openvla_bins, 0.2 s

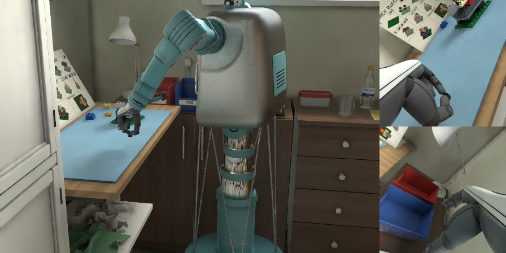R 133 -426 2313, 0 96 29, -90 -13 41, 96, tips 15 -12 123, 21 106 124, 4 106 125. L -211 33 1623, 0 96 30, 79 18 -58, 0, tips 17 -35 106, 19 -55 107, 7 -43 68. Base. Camera 557, 0 -96 -29

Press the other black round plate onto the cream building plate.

128 128 128 128 128 128 255 128 128 128 128 128 128 128 128 128 110 96 153 128 120 126 0 128 128 128 128 129 128 128 128 128 128 128 128
